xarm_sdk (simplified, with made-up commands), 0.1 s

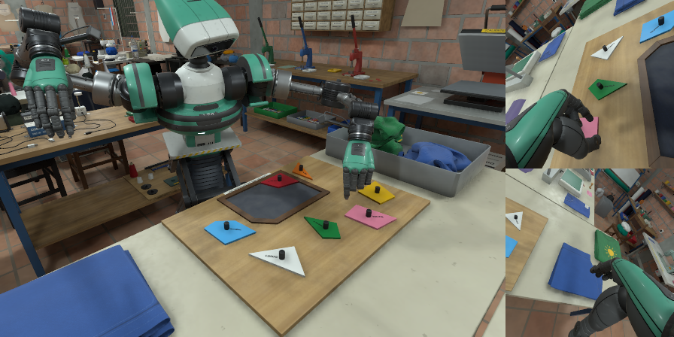R 410 -376 314, 0 0 -100, 100 0 0, 96, tips 15 -12 123, 21 106 124, 4 106 125, -13 107 122, -28 104 102. L 583 256 71, -2 -1 -100, -78 63 1, 14, tips 15 -26 124, 15 -67 126, 6 -43 74, -10 -40 66, -22 -39 60. Camera 1166 -252 511, -83 33 -44, 38 92 -3
right.set_servo_cartesian([409.8, -376.4, 314.4, 180.0, 0.0, 90.0])
right.set_gripper_position(850)
right.move_thumb(14.9, -12.0, 123.1)
right.move_index(21.1, 105.6, 124.2)
right.move_middle(3.9, 106.3, 125.3)
right.move_ring(-12.5, 106.7, 121.6)
right.move_little(-28.2, 104.3, 102.2)
left.set_servo_cartesian([583.1, 255.6, 71.2, 179.4, -1.3, -129.1])
left.set_gripper_position(123)
left.move_thumb(14.8, -26.5, 124.1)
left.move_index(15.3, -67.3, 125.6)
left.move_middle(6.3, -43.4, 73.9)
left.move_ring(-10.0, -40.0, 66.1)
left.move_little(-21.6, -39.1, 59.6)

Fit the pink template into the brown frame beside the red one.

right.set_servo_cartesian([409.9, -376.6, 314.3, 180.0, 0.0, 90.0])
left.set_servo_cartesian([627.1, 273.4, 66.8, 179.9, -0.5, -112.1])
left.set_gripper_position(122)
left.move_thumb(15.0, -27.0, 124.2)
left.move_index(15.2, -67.0, 125.6)
left.move_middle(6.2, -43.3, 73.5)
left.move_ring(-10.0, -40.0, 65.6)
left.move_little(-21.4, -39.1, 59.7)
